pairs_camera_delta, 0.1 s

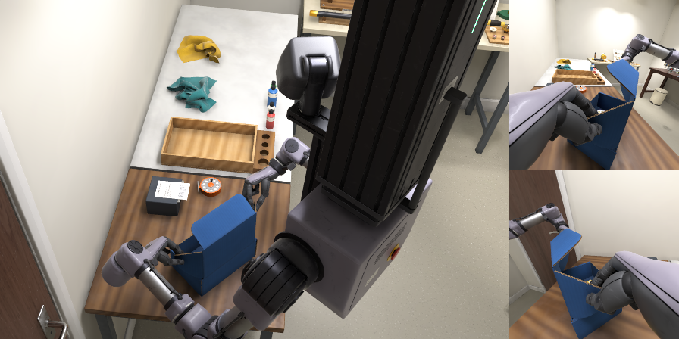R -2 120 1760, -13 99 5, -99 -12 -11, 0, tips 15 39 124, 21 51 125, 5 51 124, -12 43 56, -28 40 51. L -218 264 1608, 65 46 60, -2 80 -60, 0, tips 15 -40 124, 21 -52 125, 5 -51 126, -12 -43 55, -28 -40 51. Base. Camera 1562, 6 -68 -73

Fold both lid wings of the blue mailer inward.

R: position x=-15 y=+2 z=-2 rotation rx=+4.2 ry=-8.2 rz=-2.3 thumb thumb_x=+5 thumb_y=+28 thumb_z=-14 index index_x=-1 index_y=-16 index_z=-8 middle middle_x=+0 middle_y=-10 middle_z=-6 ring ring_x=+0 ring_y=+0 ring_z=+0 little little_x=+0 little_y=-1 little_z=+0 | L: position x=+4 y=-10 z=+11 rotation rx=+3.9 ry=+2.9 rz=+7.8 thumb thumb_x=+4 thumb_y=-27 thumb_z=-13 index index_x=-1 index_y=+15 index_z=-7 middle middle_x=+0 middle_y=+14 middle_z=-8 ring ring_x=+0 ring_y=+0 ring_z=+0 little little_x=+0 little_y=+0 little_z=+0 | base forward=+0 left=+0 turn_left=+0.0
